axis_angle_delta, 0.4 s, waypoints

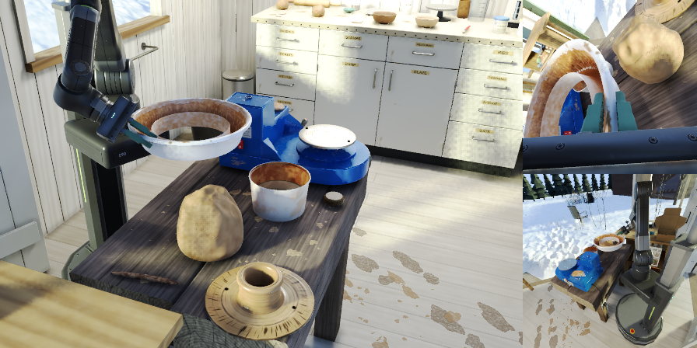R 529 -182 254, 63 55 -55, 9 -76 -65, 14. Base. Camera 1582 -834 801, -62 63 -47, 70 71 1

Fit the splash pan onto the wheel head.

position: 13.5 5.2 0.6; rotation: 0.06 -0.04 1.00 14.4; gripper: 0.0
base: 0.0 0.0 0.0
